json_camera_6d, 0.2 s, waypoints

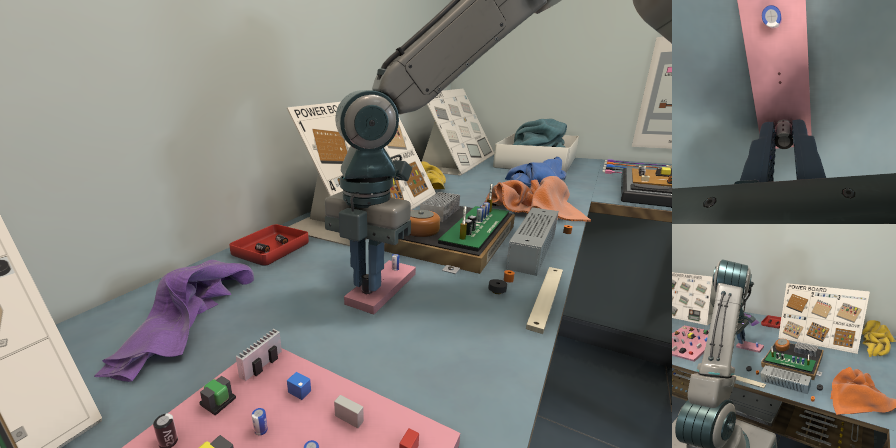R 45 80 552, 4 94 34, 81 17 -56, 15. Base. Camera 1105, -4 -94 -35
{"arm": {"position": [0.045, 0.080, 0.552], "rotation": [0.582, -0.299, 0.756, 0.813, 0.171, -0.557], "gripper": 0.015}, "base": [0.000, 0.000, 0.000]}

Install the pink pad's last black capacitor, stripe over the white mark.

{"arm": {"position": [0.048, 0.014, 0.532], "rotation": [0.592, -0.298, 0.749, 0.805, 0.178, -0.566], "gripper": 0.010}, "base": [0.000, 0.000, 0.000]}
